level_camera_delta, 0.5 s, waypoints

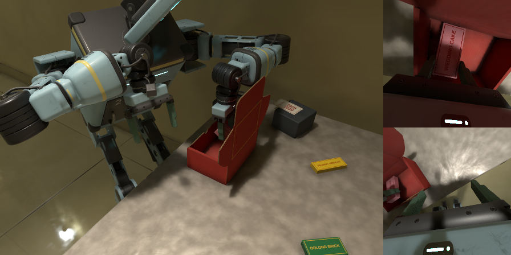R -98 532 682, 21 94 -28, -80 0 -59, 110. L 121 647 824, 6 100 -5, -55 -1 -83, 55. Base. Camera 727, 0 61 79, 100 0 0

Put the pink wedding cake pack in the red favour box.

R500500500 L495556503500500500489
